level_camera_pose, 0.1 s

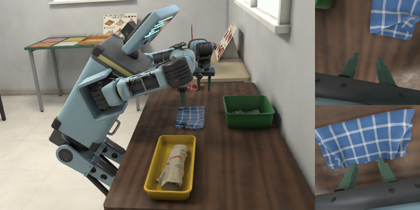R 90 560 1498, 1 100 1, -11 1 -99, 46. L 212 553 1669, -1 100 0, -97 -1 23, 40. Base. Camera 645, -2 35 93, 100 6 0
R523640624501600501489501401046 L553638667499600500403499523040 B500500500

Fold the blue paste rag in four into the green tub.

R522640626501600500489500401046 L553639667498600500408498538040
